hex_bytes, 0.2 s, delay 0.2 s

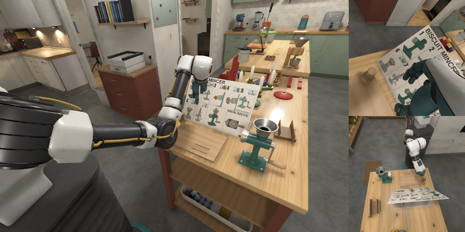R 84 392 724, -1 100 -1, 4 1 100, 50, tips 15 15 124, 24 79 125, 6 80 125, -10 40 66, -21 39 59. Base. Camera 1492, -4 56 83, 100 8 0

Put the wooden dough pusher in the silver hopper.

92292D9428037E56A87BD800800800800800800800800800800800800800800800800800800
